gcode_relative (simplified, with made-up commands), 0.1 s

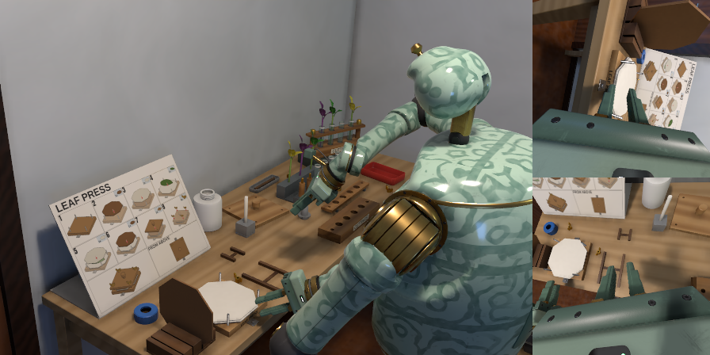R 481 -150 1019, 60 22 -77, 35 -94 0, 20. L 409 101 878, 80 41 -44, 48 1 88, 22. Base. Camera -243 1082 1759, 51 -75 -42, -82 -57 4

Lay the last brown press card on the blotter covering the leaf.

T2 G91 G1 X1.0 Y2.0 Z4.9 A1.1 B1.0 C-1.7 S21.9
